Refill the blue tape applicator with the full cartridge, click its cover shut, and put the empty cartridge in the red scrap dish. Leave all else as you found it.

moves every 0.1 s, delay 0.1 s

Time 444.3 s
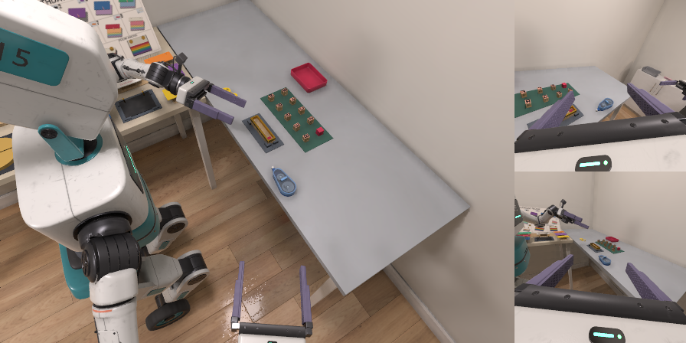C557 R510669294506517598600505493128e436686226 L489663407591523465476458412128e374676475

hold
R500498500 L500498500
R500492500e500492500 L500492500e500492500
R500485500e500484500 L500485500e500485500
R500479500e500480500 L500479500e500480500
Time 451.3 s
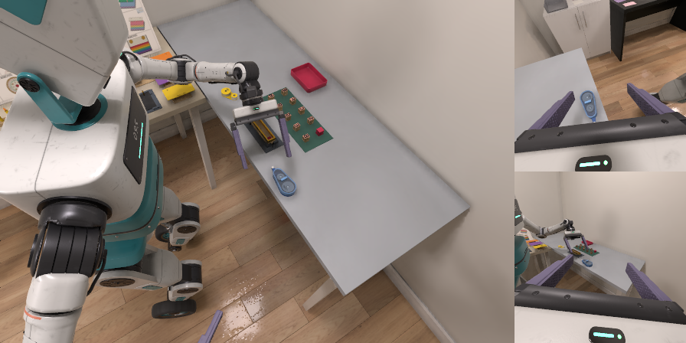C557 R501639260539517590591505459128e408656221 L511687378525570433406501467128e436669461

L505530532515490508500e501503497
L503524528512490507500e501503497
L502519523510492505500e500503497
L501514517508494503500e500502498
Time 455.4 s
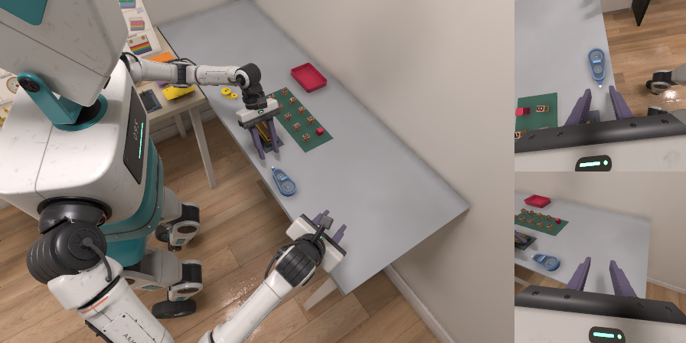C557 R553685332551564557569509428046e468669249 L513700393526586455413500450043e436671459

R484513550494505505500
R478512548494505505500
R473512545493505505503
R467511541492506505500
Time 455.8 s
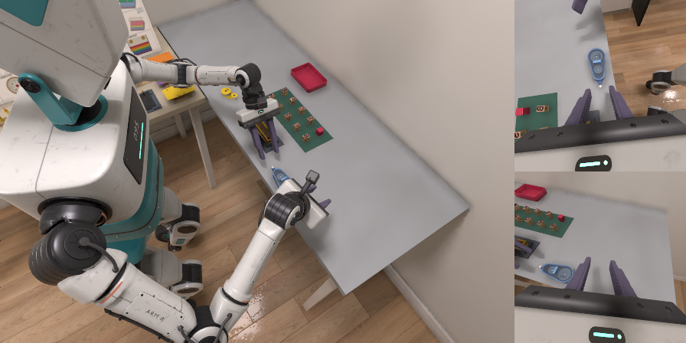C557 R544691356550574545562506422046e476672267 L513700393526586455413500450043e436671459

R462511536492506506500
R458510529492507507500e507499538
R457509522492507507497e512490529
R466506514493505506500e514485519
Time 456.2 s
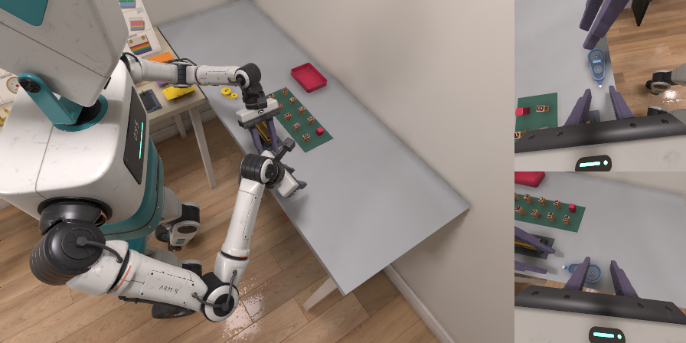C557 R527695370546583530553502415049e480671283 L513700393526586455413500450043e436671459

R477505506495504505500e511487511
R489503502e506493505
hold
hold
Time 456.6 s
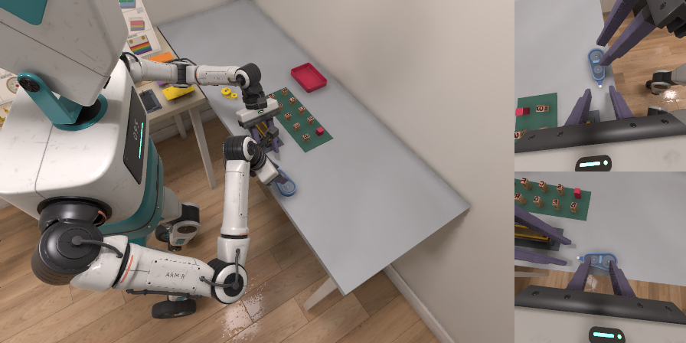C557 R520697371544586525549500413044e483668286 L513700393526586455413500450043e436671459

hold
hold
hold
R503504501500500500494e502497499 L503506496500500501494
R507509503500500500482e504494499 L505512491500500501482
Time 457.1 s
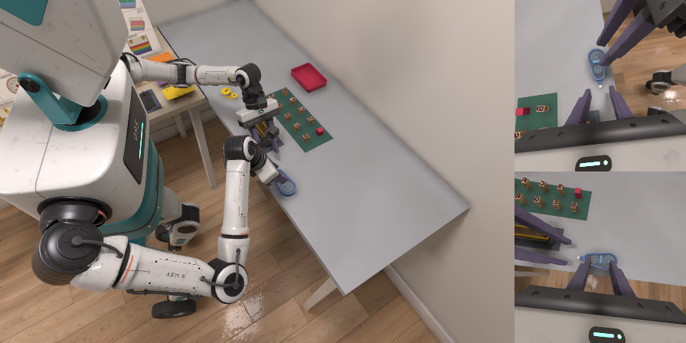C557 R521697372543587525550500413044e483667286 L513700393526586455413500450043e437671459

R512513505e506492499 L507518487
R513515506500500500500e506491499 L508521486
R508515503e503496499 L506519490
R503513501 L502515496
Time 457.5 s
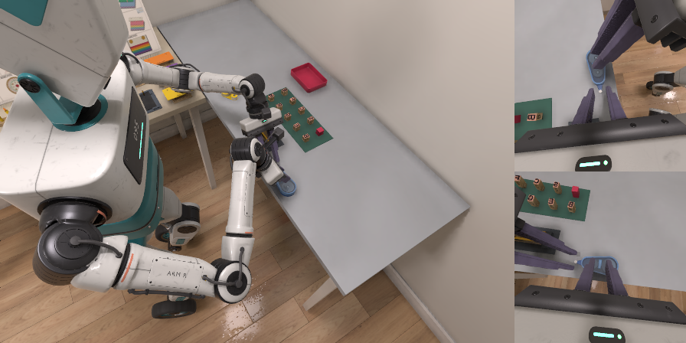C557 R525703374543587524549500413026e485664286 L516708388525586455413499451025e438674454

R500509500 L499510500
R500505500 L500505501
R500503500
L500501500
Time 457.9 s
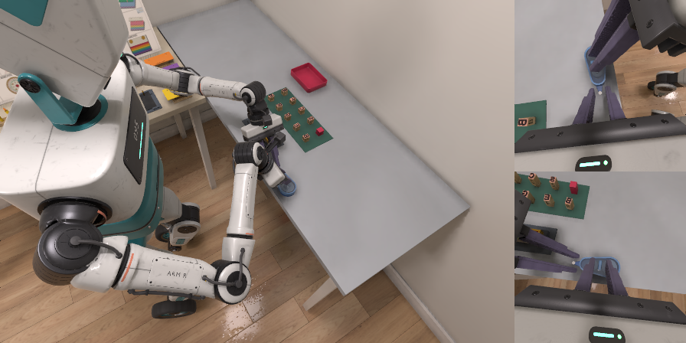C557 R526706374543587525550500413026e485666285 L517712388525586455413499450025e437675454

hold
R500500500500500500474 L500500500501500500474
hold
L500500500500500500500
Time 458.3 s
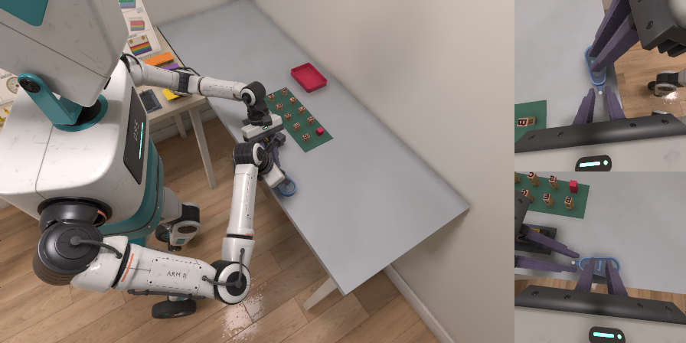C557 R526706374543587525550500413026e485666285 L517712388525586456413500450025e437675454

hold
hold
hold
hold
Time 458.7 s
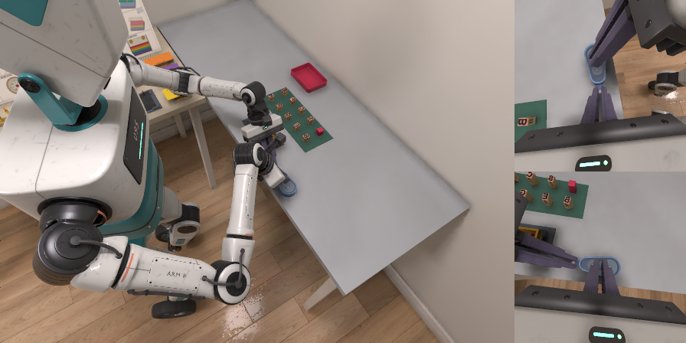C557 R526706373544587524549500413007e485666285 L517712388525586456413500450007e437675454

hold
R499497501
R499495501
R499491502
R499487501
R501480499
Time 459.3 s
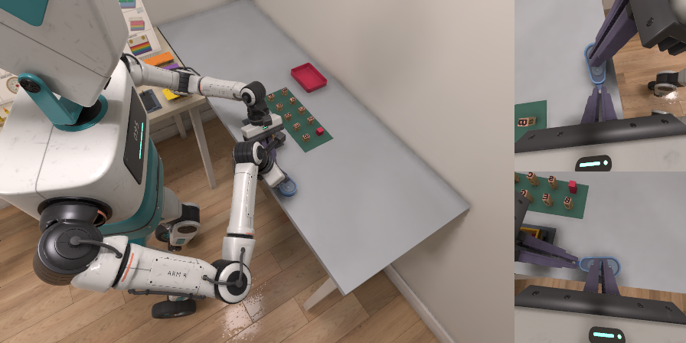C557 R526704374544587524549499413007e485664286 L517712388525586455413500451007e437675454

R505479491 L500501499500500500519
R513485478
R520493465 L500499500
R525498458
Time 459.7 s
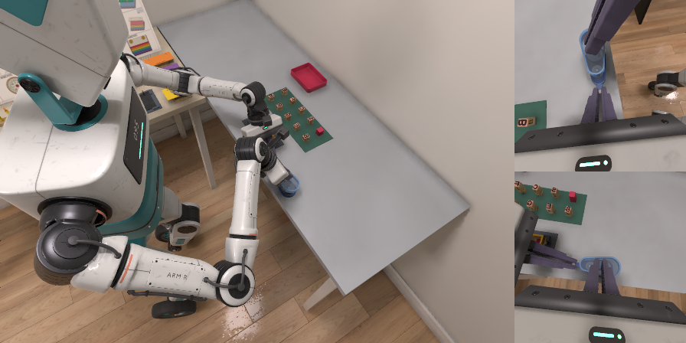C557 R529696367544587525550500413007e487661278 L517712387525586455413500451023e437675454

R525500458
R523500461 L500498500
R521500464 L500493500500499500510
R516500473 L501484500500495500500
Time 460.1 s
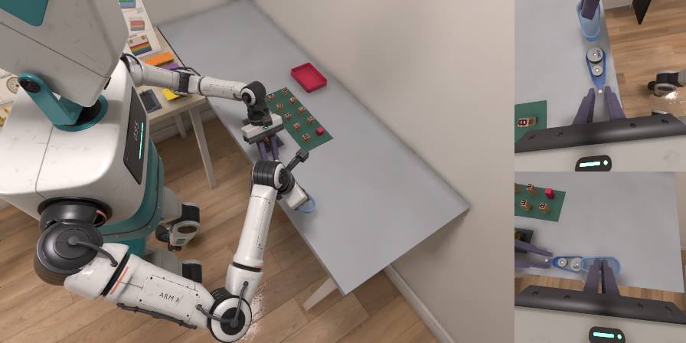C557 R540696349543587525550500413007e484659264 L517711387525586455413500450035e438675454

R510500484 L503478497501491500518
R505500493 L509478484501487500500
L515482470501484501500
L518488464501483501500
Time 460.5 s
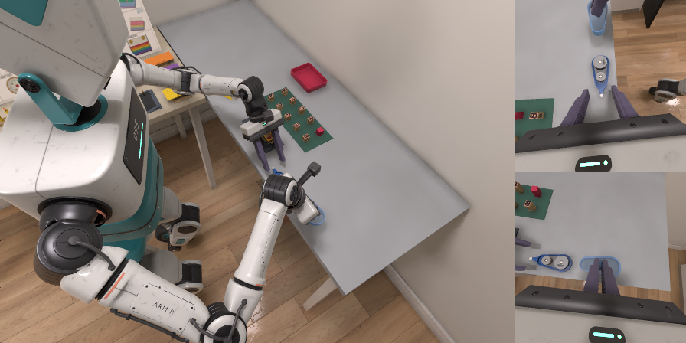C557 R543696343543587525550500413007e483658261 L519703383532586460422500437054e445675449

R500500500 L518493464501484500500e524506463
L513497473500488500500
L508498483500493500500
L504499492500497499500
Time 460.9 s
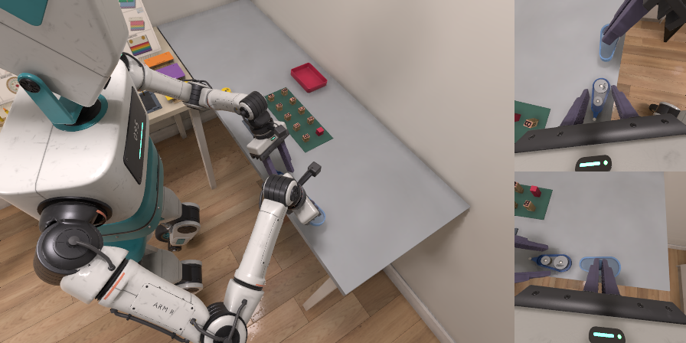C557 R543696343543587525550500413007e483658261 L526700369538587469437500423054e453676436

hold
L500500500500500500500
hold
L501501499
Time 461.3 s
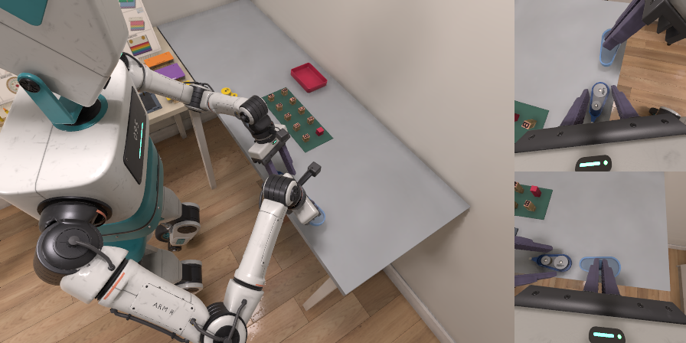C557 R543696343543587525550500413007e483658261 L526700368539587469438500421054e453676436

L502504498
L504508497
L507513495500499500500
L509516495
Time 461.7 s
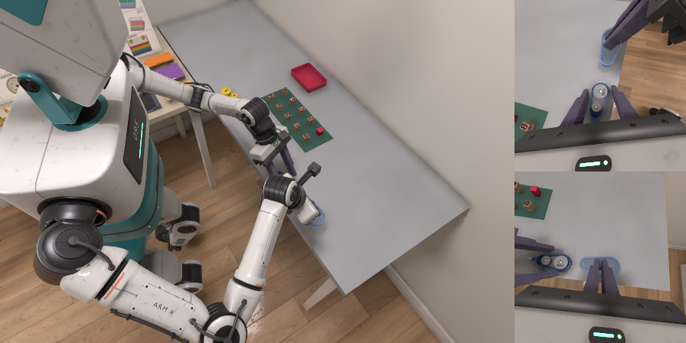C557 R543696343543587525550500413007e483658261 L528702367539587469438500421054e453677434

L506516497
L502514499
L500510500
L499506500
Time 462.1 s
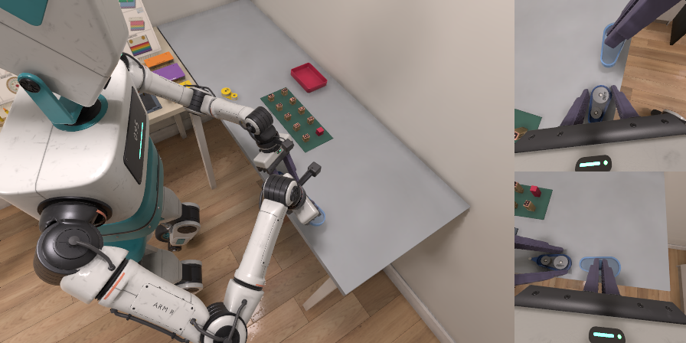C557 R543696343543587525550500413007e483658261 L530709366539587470439500421054e452678433

hold
hold
hold
L501500500499500500460
L501500500499500500460
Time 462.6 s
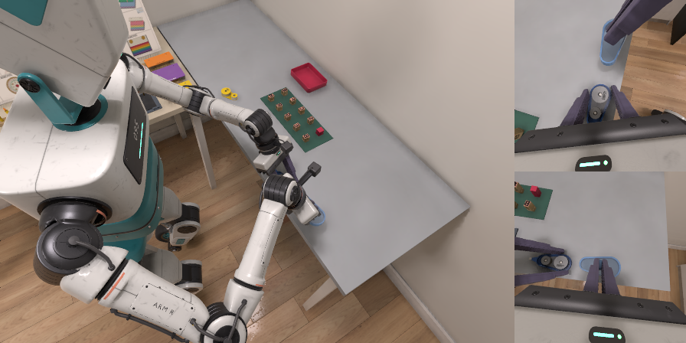C557 R543696343543587525550500413007e483658261 L530710366539587470439500421054e451678433

L500500501500500500460
hold
L500500500500500500460
L500500500500500500464
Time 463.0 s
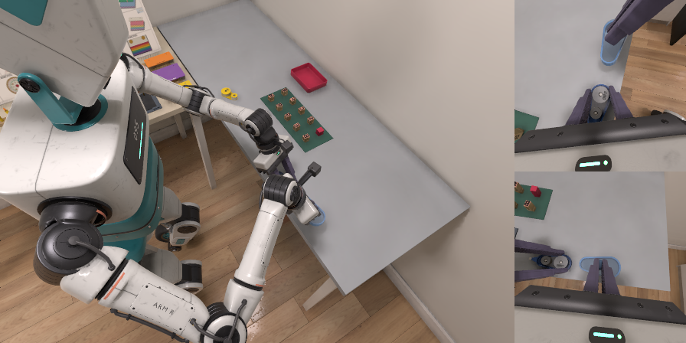C557 R543696343543587525550500413007e483658261 L530710366539587469439500421036e451678434

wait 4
L500497500
L500493500
L500487500
L501483501500499500500
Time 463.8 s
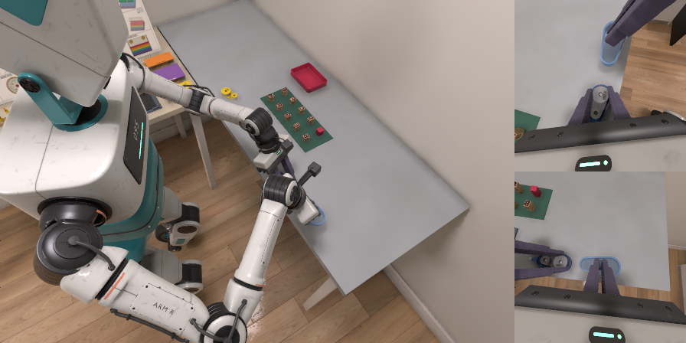C557 R543696343543587525550500413007e483658261 L530708366539587469439500421036e452677434

L505481507500494500500
L512481515500490500500
L520488526500486501500e506495499
L527496535500483501500
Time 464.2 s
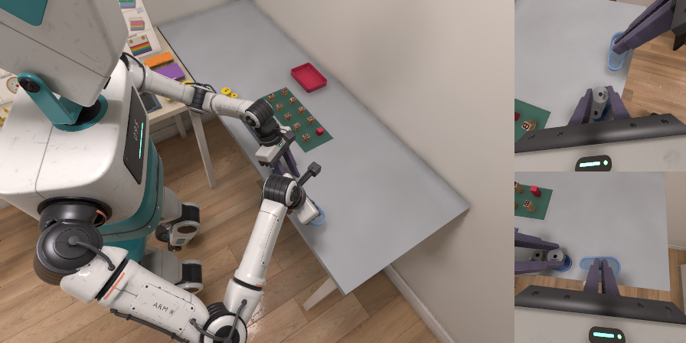C557 R543696343543587525550500413007e483658261 L534700371542587473448500415036e456675434

L530500540501482500500
L529502540501483499500
L524509534500485499500
L518516526500489499500
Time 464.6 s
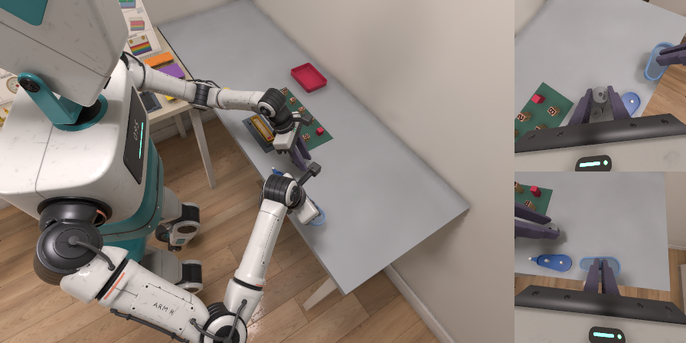C557 R543696343543587525550500413007e483658261 L546700387547587485471499404036e457672435

L510522515501494500500
L504524506
L501517500
L500509500500500499518
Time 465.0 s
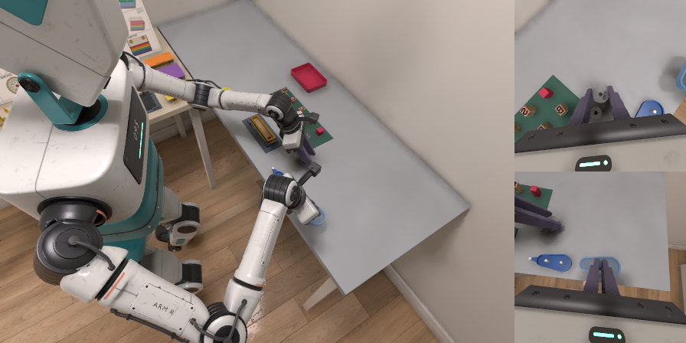C557 R543696343543587525550500413007e483658261 L550710393548587490479500402036e455674435

L499503500
hold
hold
hold
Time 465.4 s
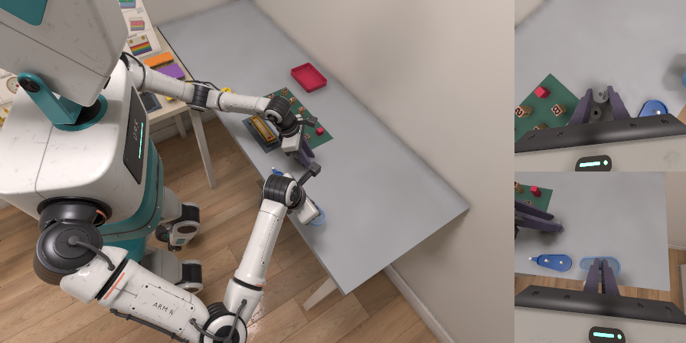C557 R543696343543587525550500413007e483658261 L550711393549587489479500402044e455675435

hold
hold
L500495500
L500491500
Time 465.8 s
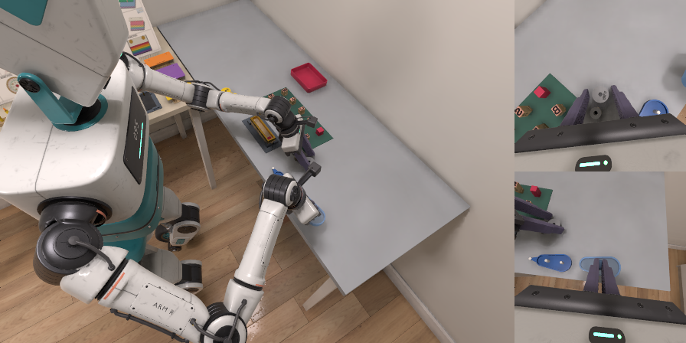C557 R543696343543587525550500413007e483658261 L550710393548587489479500402054e455674435

L501487500
L500483500500499500500
L498479503499494501500
L496478507499489501500e507489506
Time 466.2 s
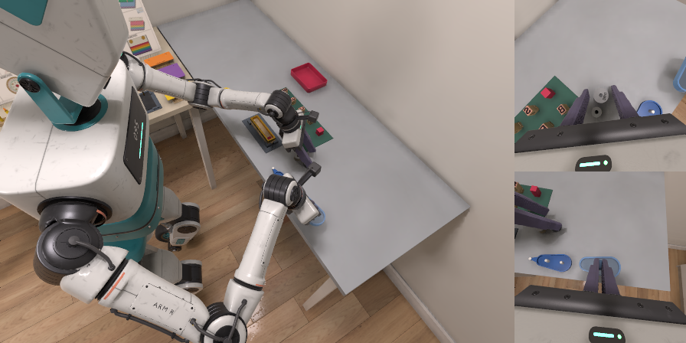C557 R543696343543587525550500413007e483658261 L550703393549587491483499402054e457672435

L490481515500485501500e504486517
L483484523500482501500e498486524
L478489527499481501500e494487527
L477492529499482501500e492486528
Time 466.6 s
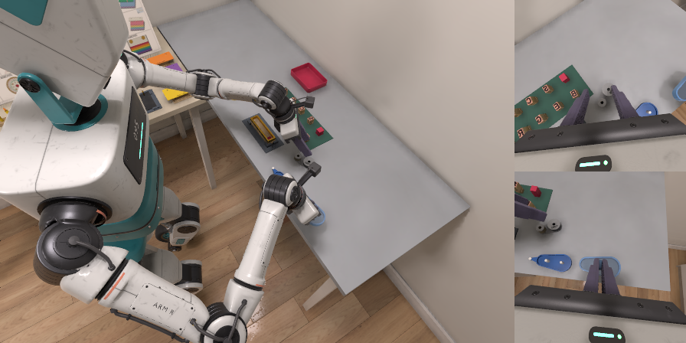C557 R543696343543587525550500413007e483658261 L543695402549587502508498400054e457666445

L476496529499482501500e491485527
L476497529499481501500e491484525
L476499529500481502500e491483524
L476499529500481502500e491483523
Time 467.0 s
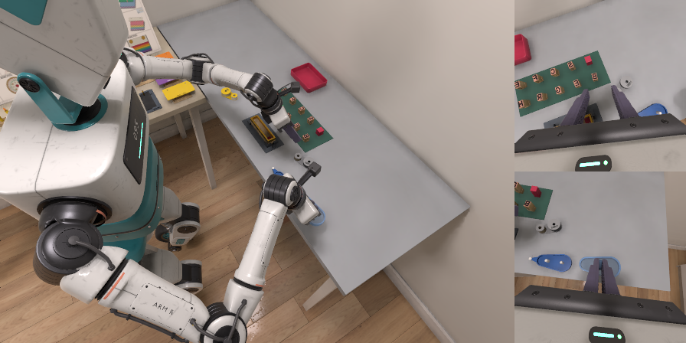C557 R543696343543587525550500413007e483658261 L533694415546588515536498407054e453659456

L476499529499482501500e490482522
L475500529499482501500e489481521
L475501529499481502500e489483518
L475501529499481502500e489485516
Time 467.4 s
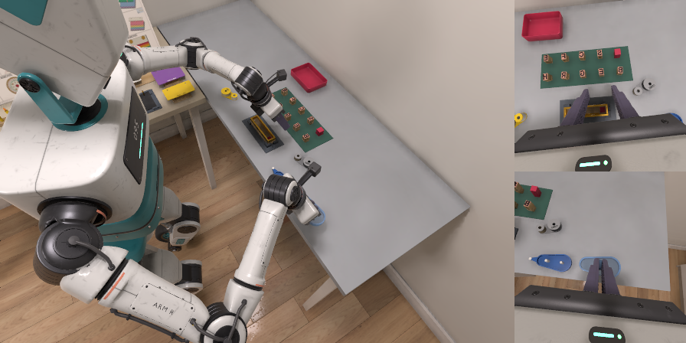C557 R543696343543587525550500413007e483658261 L522694428539589526560497420054e448652465

L475501528499481501500e488486515
L475500528500481501500e487490513
L475500528500482502500e486489513
L475501528499482502500e485488513
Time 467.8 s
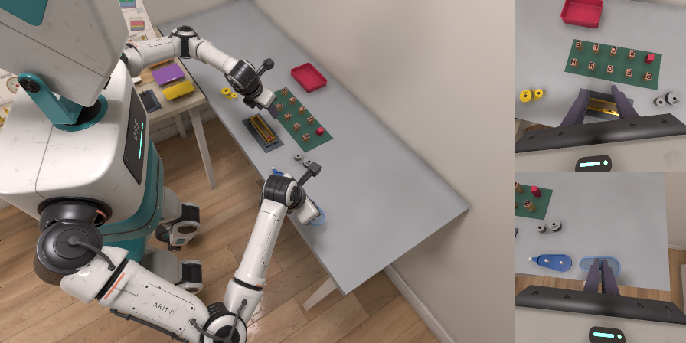C557 R543696343543587525550500413007e483658261 L511694440529589534580497440054e442646472

L475501528499481501500e484490512
L474501528500481501500e483495510
L474501528500481501500
L474501527499481501500
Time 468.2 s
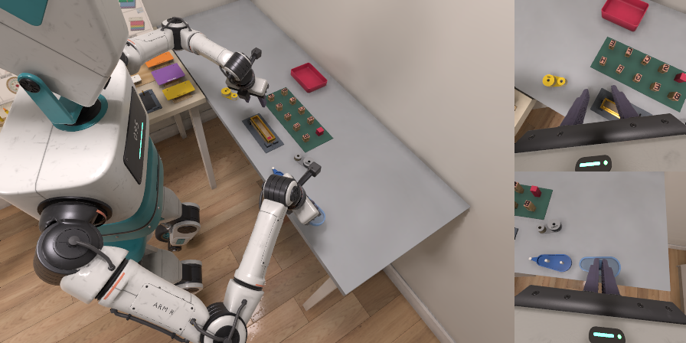C557 R543696343543587525550500413007e483658261 L500695453517590540594497466054e434643477

L474502527499481501500
L474503527500482501500
L475504527500482501500
L475505526499481501500
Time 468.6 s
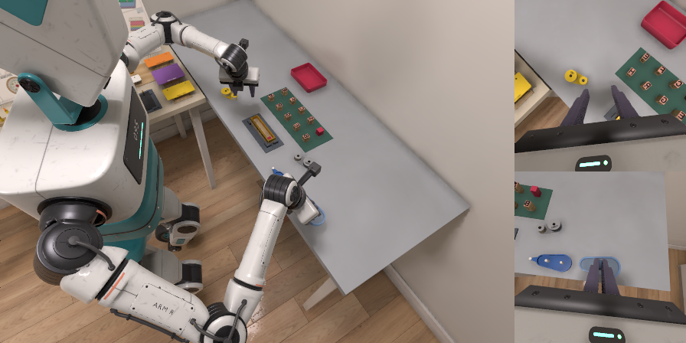C557 R543696343543587525550500413007e483658261 L489696465505591542600498493054e425640481

L474506526499481502500
L474506526499481502500
L476506525500482501500
L478507523500484500500
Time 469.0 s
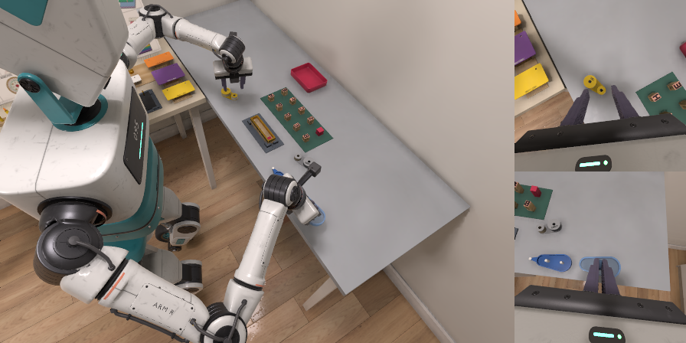C557 R543696343543587525550500413007e483658261 L478699476491591540598500522054e417636483

L483505517500488500500
L489503511500492501500
L495501505500496501500
hold
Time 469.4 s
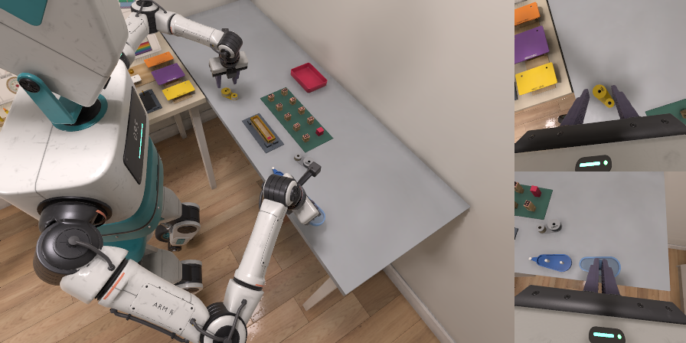C557 R543696343543587525550500413007e483658261 L473700481485591538594500535054e413634484

L500500500
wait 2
L499502500500498500500
L498505501500496500500
L497510503500492500500
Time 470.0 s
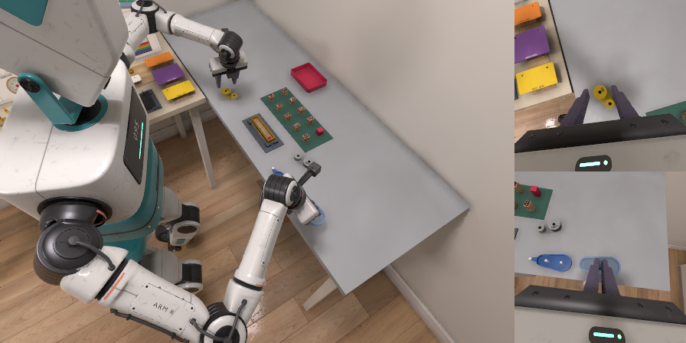C557 R543696343543587525550500413007e483658261 L472701482485591538593500537054e413634484

L497513504500489500500
L497513503500490500500
L497511503500492500500
L498512502500495499500
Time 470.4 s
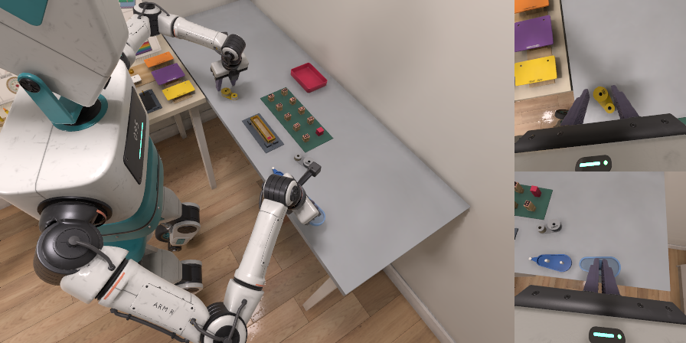C557 R543696343543587525550500413007e483658261 L471706483479591535587500550054e415636484

L499512500
L500509500
L500506500
hold
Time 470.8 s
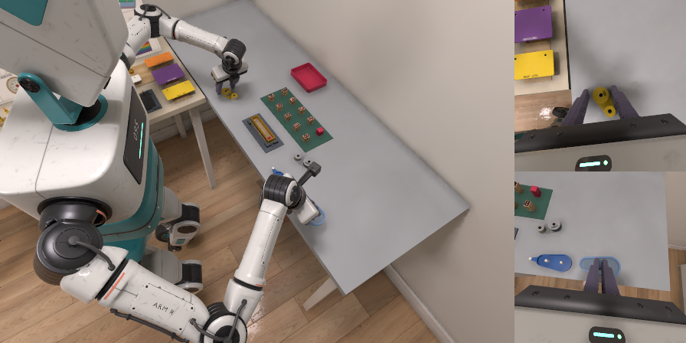C557 R543696343543587525550500413007e483658261 L471710483479591535585500552054e415637483

hold
L501500500500500500460
L500500500500500500460
L500500500500500500460
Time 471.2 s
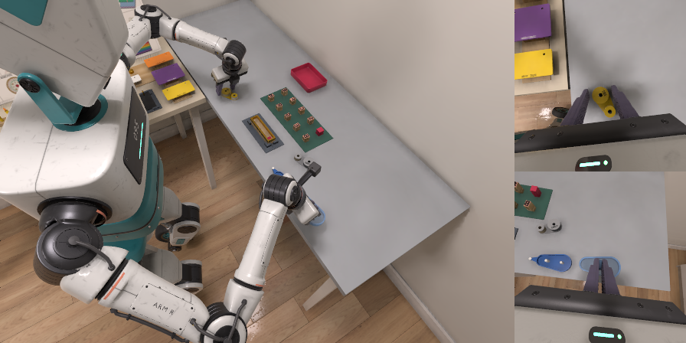C557 R543696343543587525550500413007e483658261 L471711483479591535585500552054e415638483

hold
hold
L500500500500500500460
hold
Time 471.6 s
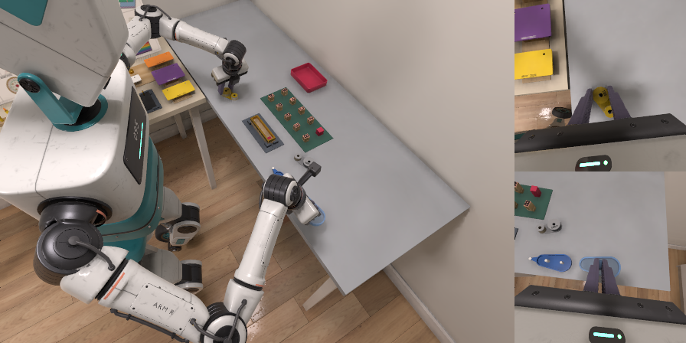C557 R543696343543587525550500413007e483658261 L471711483479591535585500552036e415638483

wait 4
L501497500500503500500
L502493499500507500500
L503488498500511500500
L503485497500515500500
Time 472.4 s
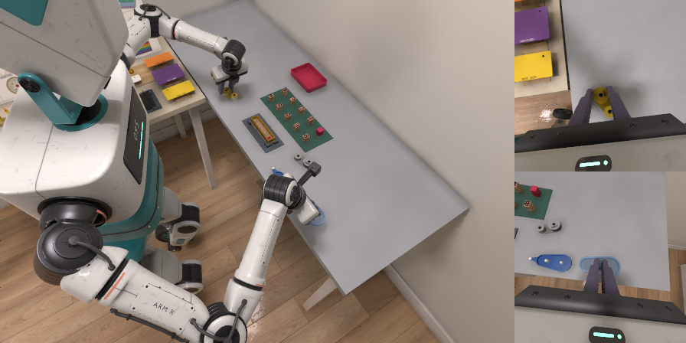C557 R543696343543587525550500413007e483658261 L471709483482591536589500546036e413636484

L504483495500518500500
L506483493500519501500
L508485490500519501500
L509487488499518500500
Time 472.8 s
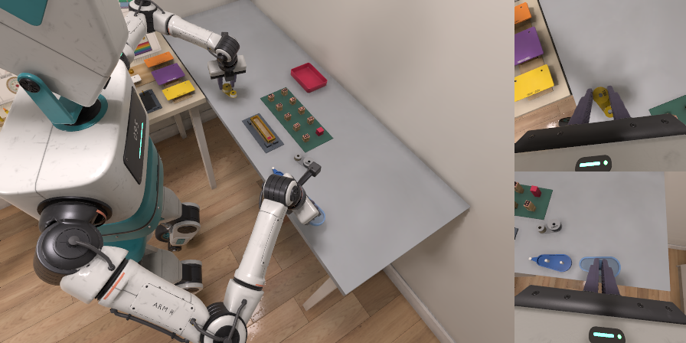C557 R543696343543587525550500413007e483658261 L473702480492591540598500520036e411633485

L510490486499518500500
L510493484500519500500
L511495483500519500500
L511495483500519500500
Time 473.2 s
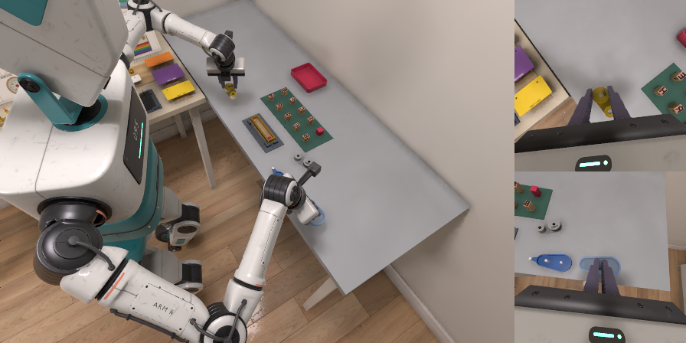C557 R543696343543587525550500413007e483658261 L478697473505591541599500488036e411632485

L511496482499519500500
L511497482499519499500
L511498482500519499500
L510498482500518500500
